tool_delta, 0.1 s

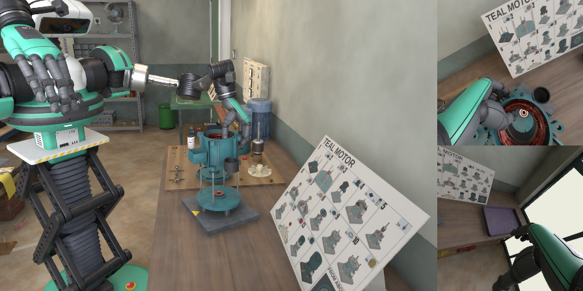R -309 115 551, 0 100 0, 80 0 -60, 96, tips 15 -12 123, 21 106 124, 4 106 125, -13 107 122, -28 104 102. L 33 306 835, -37 89 -28, -91 -40 -7, 21, tips 15 -37 123, 20 -74 125, 4 -73 125, -12 -71 122, -28 -85 110. Base. Camera 539, 0 35 94, 100 0 0

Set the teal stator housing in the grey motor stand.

R500498499500500500500 L500502498497500498485t505465480i500519495m500513496r500506499 B500500500
